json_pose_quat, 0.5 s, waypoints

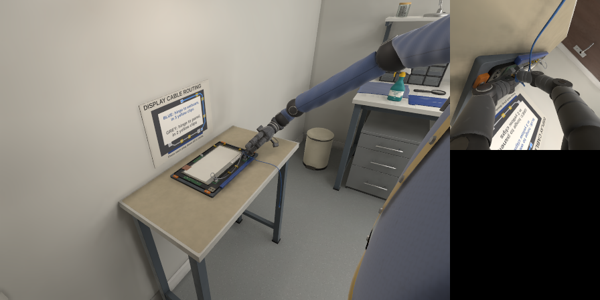R 772 -399 869, 13 93 -35, -62 35 70, 37, tips 0 -21 181, 15 -6 165, -15 84 179. Base. Camera 164 329 1468, 61 -59 -52, -72 -70 -5
{"arm": {"position": [0.772, -0.399, 0.869], "rotation": [0.241, -0.238, 0.785, 0.519], "gripper": 0.037, "thumb": [0.000, -0.021, 0.181], "index": [0.015, -0.006, 0.165], "middle": [-0.015, 0.084, 0.179]}, "base": [0.000, 0.000, 0.000]}

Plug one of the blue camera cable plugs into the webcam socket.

{"arm": {"position": [0.771, -0.397, 0.869], "rotation": [0.233, -0.245, 0.802, 0.492], "gripper": 0.040, "thumb": [0.000, -0.020, 0.181], "index": [0.015, 0.002, 0.172]}}
